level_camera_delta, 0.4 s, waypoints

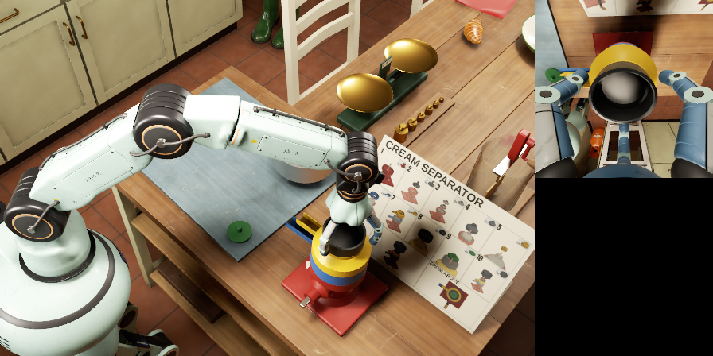R 163 1049 677, 1 100 0, 25 0 -97, 109, tips 0 -63 147, 54 31 147, -54 31 147. Base. Camera 1303, 0 78 62, 100 0 0

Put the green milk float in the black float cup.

R484466509500500500476t500513500i489494499m510494499 B500500499
